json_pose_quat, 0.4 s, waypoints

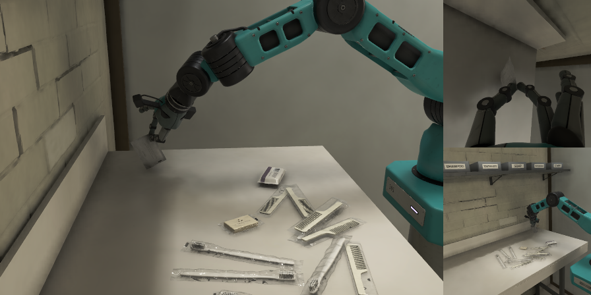R 712 -87 96, 47 -52 -71, 14 -76 64, 0, tips 0 -8 122, 19 69 120, 0 5 125, -19 69 120. Camera 629 964 416, -7 -94 -32, -100 8 0
{"arm": {"position": [0.712, -0.087, 0.096], "rotation": [0.317, 0.914, 0.149, 0.207], "gripper": 0.000, "thumb": [0.000, -0.008, 0.122], "index": [0.019, 0.069, 0.120], "middle": [0.000, 0.005, 0.125], "ring": [-0.019, 0.069, 0.120]}}

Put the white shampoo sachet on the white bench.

{"arm": {"position": [0.702, -0.035, 0.071], "thumb": [0.000, -0.001, 0.119], "middle": [0.000, -0.008, 0.118]}}
